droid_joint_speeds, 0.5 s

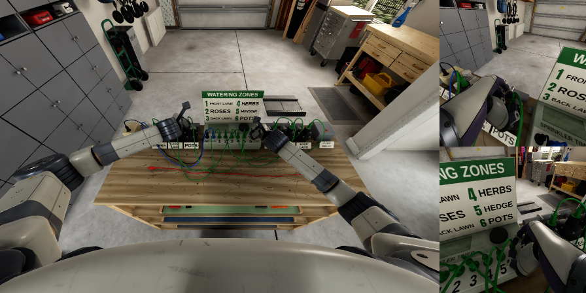R joints 29 36 -45 101 10 -58 99, 624 -158 955, 36 51 -78, 82 -58 0, 2, tips 17 36 106, 19 60 108, 6 45 62, -10 43 56, -23 42 50. L joints 55 41 -73 102 14 -65 125, 649 149 1004, 43 -46 -78, -74 -67 -2, 2, tips 17 -35 106, 19 -59 109, 7 -45 62, -11 -44 56, -23 -42 51. Torso joints 815. Base. Head 0 53. Camera 121 0 1518, 60 0 -80, 0 -100 0

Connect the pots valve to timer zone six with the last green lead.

[-0.01, 0.00, 0.00, 0.00, -0.01, 0.01, 0.00, 1.00, 0.006, 0.027, -0.027, 0.006, -0.022, -0.026, 0.000, 0.000, 0.000, 0.000, 0.000, 0.000, 0.000, 0.000, 0.000, -0.01, 0.00, 0.00, 0.00, -0.01, 0.00, 0.00, 1.00, 0.005, -0.028, -0.028, 0.007, 0.022, -0.028, 0.000, 0.000, 0.000, 0.000, 0.000, 0.000, 0.000, 0.000, 0.000, 0.000, 0.000, 0.000, 0.000, 0.00, 0.00]
